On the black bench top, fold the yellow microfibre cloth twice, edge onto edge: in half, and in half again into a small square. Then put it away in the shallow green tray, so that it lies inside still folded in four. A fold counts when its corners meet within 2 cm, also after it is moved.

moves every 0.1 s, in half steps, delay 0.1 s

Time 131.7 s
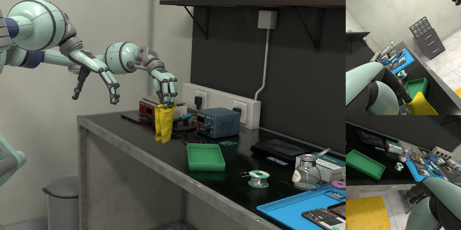C514 R448559539500600500598500479096t515488623i521606624m504606625r487607622e401511465 L497575608517595474448531580001t515461623i524446625m507445624r490457556e405550680

hold
hold
hold
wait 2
L495502504
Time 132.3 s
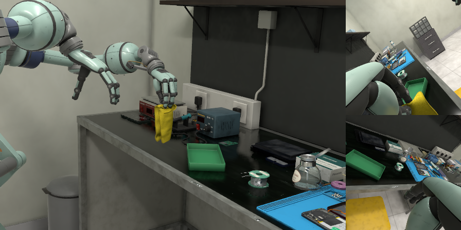C514 R448559539500600500598500479096t515488623i521606624m504606625r487607622e401511465 L497575608517595474448531580001t515461623i524446625m507445624r490457556e405550680

L492506508497500499500
L490512513
L486516519497500497500
L483518522497500497500
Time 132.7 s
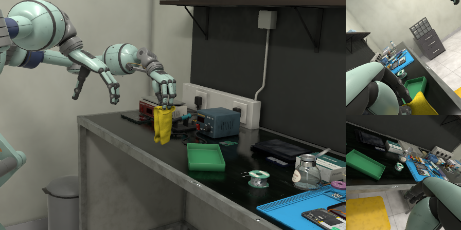C514 R448559539500600500598500479096t515488623i521606624m504606625r487607622e401511465 L496577611518595473448533579001t515461623i524446625m507445624r490457556e403550682

L478520526497500497500
L477518529
L476518531
L476516531
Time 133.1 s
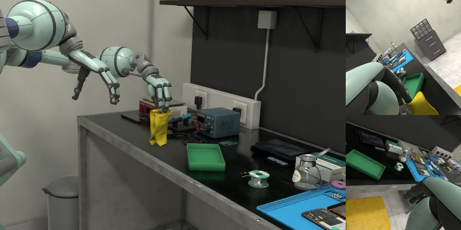C514 R448559539500600500598500479096t515488623i521606624m504606625r487607622e401511465 L492581616519594471449535579001t515461623i524446625m507445624r490457556e397550686

L477520533
L477520533
L477522533
L475524534
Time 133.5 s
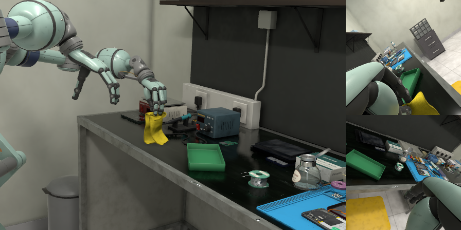C514 R448559539500600500598500479096t515488623i521606624m504606625r487607622e401511465 L487586623519594472449534579001t515461623i524446625m507445624r490457556e391549690

L474524532
L475524534
L477526533
L477528533
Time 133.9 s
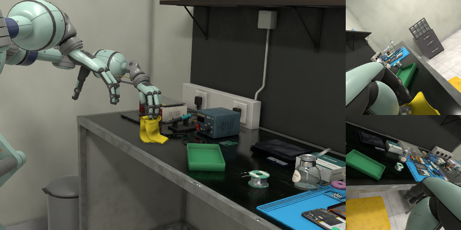C514 R448559539500600500598500479096t515488623i521606624m504606625r487607622e401511465 L483592630519594472449534579001t515461623i524446625m507445624r490457556e386547693

L475526534
L474526532
L476526531
L476526531498500501500
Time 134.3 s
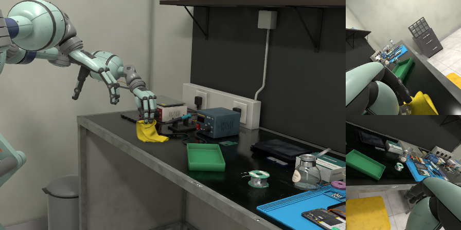C514 R447559539500600500598500479096t515488623i521606624m504606625r487607622e401511465 L479598636519594472449534579001t515461623i524446625m507445624r490457556e381544695

L476524531
L477522529
L478522526
L483516522
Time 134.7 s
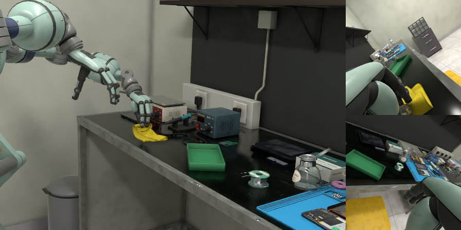C514 R448559539500600500598500479096t515488623i521606624m504606625r487607622e401511465 L475603642519594471449534579001t515461623i524446625m507445624r490457556e378542696

L486510514
L490504508
hold
hold
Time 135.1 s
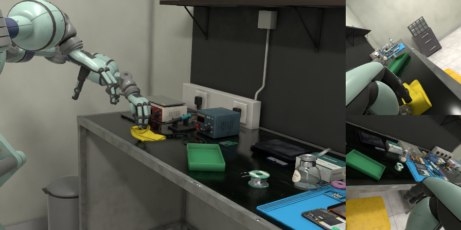C514 R448559539500600500598500479096t515488623i521606624m504606625r487607622e401511465 L474604644519594471448534579001t515461623i524446625m507445624r490457556e378541697

hold
Rt505503501i500503499
Rt534524502i501513494m500508499r500503499
Rt557554489i503522488m500522494r499512496
Rt552579468i505531477m500535486r497525488
Rt514587454m500531484r496527484
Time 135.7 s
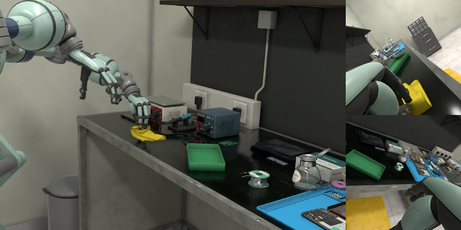C514 R448559539500600500598500479084t563523620i523622616m504622622r487615619e401511465 L474604644519594471449534579001t515461623i524446625m507445624r490457556e378542697

Rt485565462m501521486r497519487
Rt477534480m501512489r498510492
Rt486510497i501501499m500505495r499504496
Rt494498505i502498501m500479515r500491506
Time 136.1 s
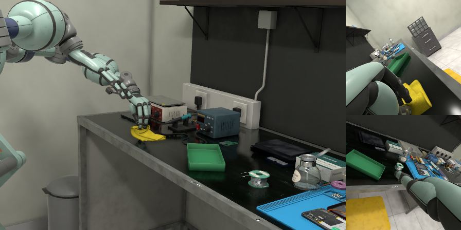C514 R448559539500600500598500479029t560601576i526638603m505651604r483640603e401511465 L474604644519594471449534579001t515461623i524446625m507445624r490457556e378542697

Rt494490512i503488510m500420518r503446519
Rt487483515i503483512m501393479r506406494
Rt479482513i502484510m501421442r506414453
Rt482488506i501489506r503455441
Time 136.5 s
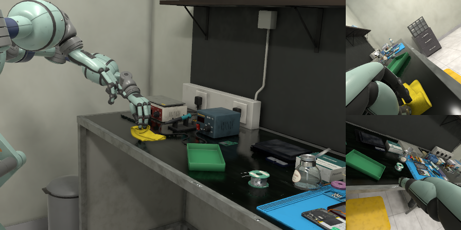C514 R448559539500600500598500479000t548589591i529621617m505552605r489561612e401511465 L474604644519594471449534579001t515461623i524446625m507445624r490457556e378542697

Rt489492503m500497475r501491464
Rt497498500i500498500m500500493
Rt499498500i500500499r500501495
R499502507500498500500r500501496
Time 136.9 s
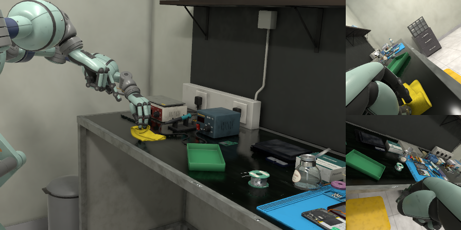C514 R448559539500600500598500479000t533580595i529608623m505540565r490537562e401511465 L474604644519594471449534579001t515461623i524446625m507445624r490457556e378542697

R501508519500494500500
R506516541500486500500t500499500
R513526562500478500500 L494500502
R516536580500472500500
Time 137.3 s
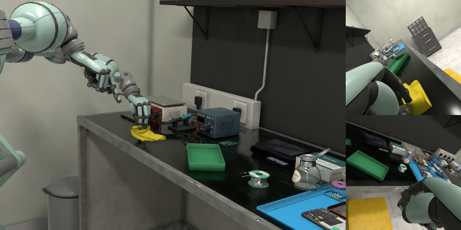C514 R449561545499600500599501486000t533578594i529607624m505540564r490538559e404513470 L474604644519594471449534579001t515461623i524446625m507445624r490457556e378542697

R517540588502468499500
R516538591501468497500
R517538588501468497500
R518540590500468500500
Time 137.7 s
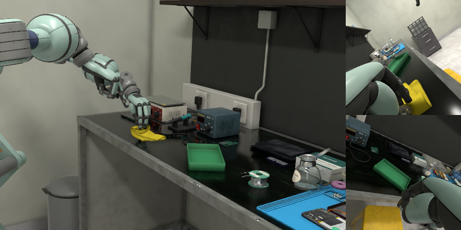C514 R453570563500600499600500508000t533578594i529607624m505540564r490538559e409518482 L474604644519594471448534579001t515461623i524446625m507445624r490457556e378542697

R519540592502466499500
R518540590502466499500
R518540590502466499500
R518540590502468499500
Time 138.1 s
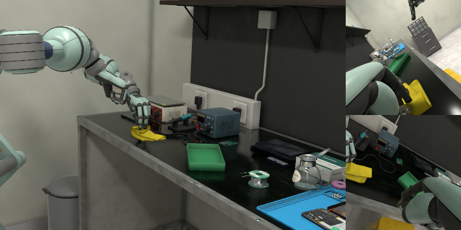C514 R457579582499600499595501532000t533578594i529607624m505540564r490538559e412525496 L474604644519594471448534579001t515461623i524446625m507445624r490457556e378542697

R518540590501468497500
R517540584501470497500e501558571 Le514524492
R517542573502474499500e495574567
R516546554502482499500e493568557
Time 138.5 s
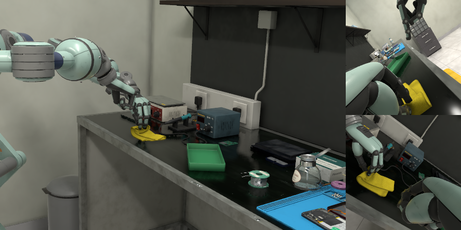C514 R462588600500600499585500553000t533578594i529607624m505540564r490538559e413535511 L474604644519594471448534579001t515461623i524446625m507445624r490457556e378541697

R516548532
R512550519502498499500
R512542514
R508536510
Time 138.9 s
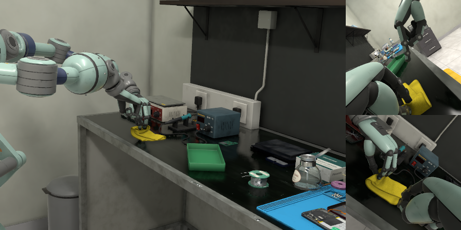C514 R466598607500600500582500558000t533578594i529607624m505540564r490538559e411542518 L474604644519594471448534579001t515461623i524446625m507445624r490457556e378541697

R505526507
R501516502
hold
hold
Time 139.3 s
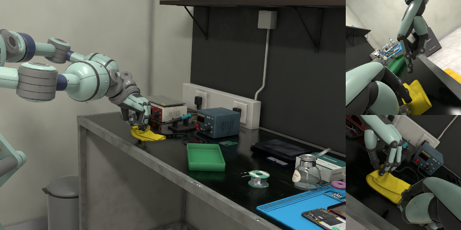C514 R467603608500600500582500558000t533578594i529607624m505540564r490538559e410544520 L474604644519594471449534579001t515461623i524446625m507445624r490457556e378541697

hold
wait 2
R496496500
R494496500
hold
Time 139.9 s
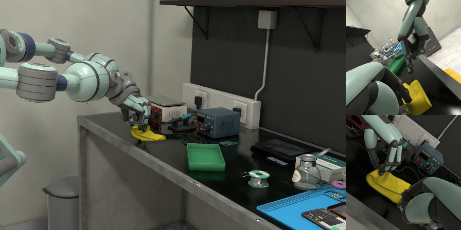C514 R467603608500600501582500558000t533578594i529607624m505540564r490538559e411544520 L474604644519594471448534579001t515461623i524446625m507445624r490457556e378541697

hold
hold
R496500500
R495506498
R495512498
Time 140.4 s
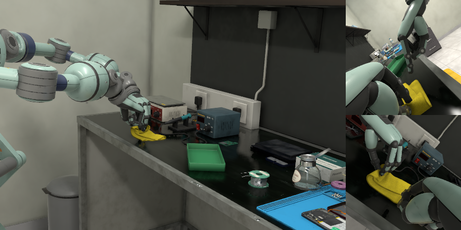C514 R467604608500600500582500558000t533578594i529607624m505540564r490538559e411544520 L474604644519594471449534579001t515461623i524446625m507445624r490457556e378541697

R497518497e494530507
R495520498e492540508
R495522498e492536508
R495514498e495522509
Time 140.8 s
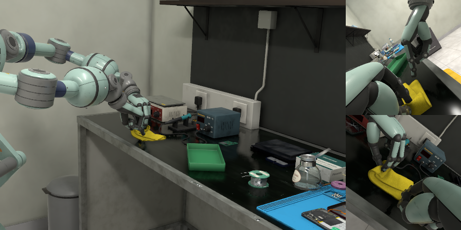C514 R467608608500600501582500558000t533578594i529607624m505540564r490538559e410549520 L474604644519594471448534579001t515461623i524446625m507445624r490457556e378541697

R496508500
R496502500
hold
hold
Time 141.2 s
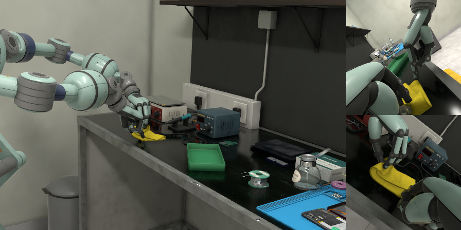C514 R467609608500600500582500558000t533578594i529607624m505540564r490538559e409550520 L474604644519594471449534579001t515461623i524446625m507445624r490457556e378541697

R497502499
R498504501
R500508504
R500508504
R500508504
